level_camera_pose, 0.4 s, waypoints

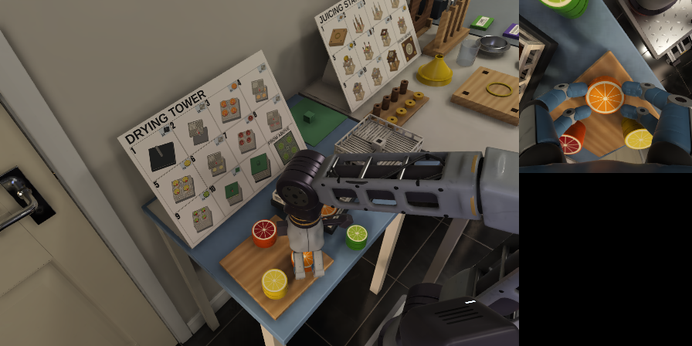R 29 715 409, -1 100 0, 8 0 -100, 43, tips 19 -30 131, 18 29 131, -18 29 131, -18 -29 131. Camera 1538, -7 73 68, 100 9 0
R507679352499600500508500400043t500500500i500500500m500500500r500500500

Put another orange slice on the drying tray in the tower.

R508668354500600501505501400027t500501500i500494497m500493497r500508497
